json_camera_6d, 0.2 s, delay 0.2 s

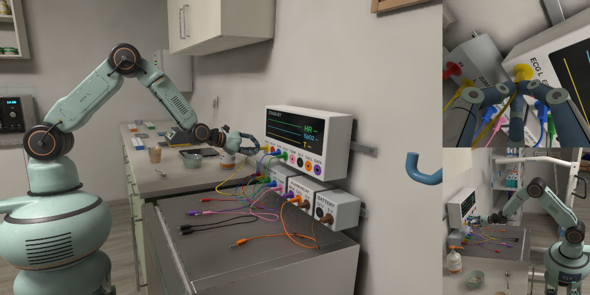R 139 4 1114, 89 20 41, 46 -29 -84, 2, tips 0 -9 146, 8 5 147, -7 5 145. Base. Camera 483, 0 -97 -24
{"arm": {"position": [0.139, 0.004, 1.114], "rotation": [0.053, -0.936, 0.348, 0.456, -0.287, -0.842], "gripper": 0.002, "thumb": [0.000, -0.009, 0.146], "index": [0.008, 0.005, 0.147], "middle": [-0.007, 0.005, 0.145]}, "base": [0.000, 0.000, 0.000]}

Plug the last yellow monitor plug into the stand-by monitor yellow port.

{"arm": {"position": [0.149, 0.002, 1.119], "rotation": [0.054, -0.936, 0.349, 0.457, -0.287, -0.842], "gripper": 0.000, "thumb": [0.000, -0.002, 0.143], "index": [-0.001, 0.000, 0.142], "middle": [-0.001, 0.001, 0.142]}, "base": [0.000, 0.000, 0.000]}
